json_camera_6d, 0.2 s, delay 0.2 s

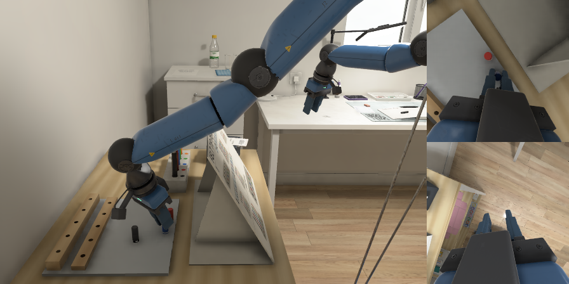R 372 -126 1373, -14 79 60, 83 -24 51, 34. L -123 197 898, 28 75 60, 71 25 -65, 15. Base. Camera 1345, 1 -94 -35
{"right": {"position": [0.372, -0.126, 1.373], "rotation": [-0.541, -0.572, 0.617, 0.829, -0.237, 0.507], "gripper": 0.034}, "left": {"position": [-0.123, 0.197, 0.898], "rotation": [0.641, -0.609, 0.467, 0.715, 0.252, -0.653], "gripper": 0.015}, "base": [0.000, 0.000, 0.000]}

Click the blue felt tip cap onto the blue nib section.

{"right": {"position": [0.372, -0.126, 1.373], "rotation": [-0.541, -0.572, 0.617, 0.829, -0.237, 0.507], "gripper": 0.034}, "left": {"position": [-0.124, 0.155, 0.888], "rotation": [0.639, -0.606, 0.473, 0.715, 0.244, -0.655], "gripper": 0.000}, "base": [0.000, 0.000, 0.000]}
